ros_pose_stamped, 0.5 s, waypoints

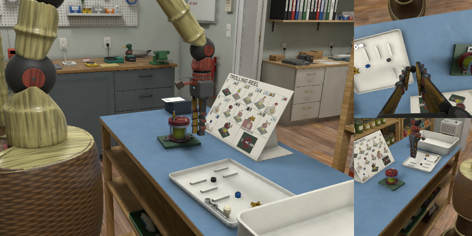R 562 -60 151, 1 -1 -100, 22 98 -1, 16. Camera -143 -969 553, 53 79 -30, 84 -55 2
pose: {position: {x: 0.5616, y: -0.0597, z: 0.1512}, orientation: {x: 0.109, y: 0.994, z: -0.003, w: 0.004}}
gripper: {position: 0.0163}

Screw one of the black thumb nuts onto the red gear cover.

pose: {position: {x: 0.5922, y: 0.0197, z: 0.1849}, orientation: {x: -0.388, y: 0.922, z: -0.001, w: 0.003}}
gripper: {position: 0.0087}
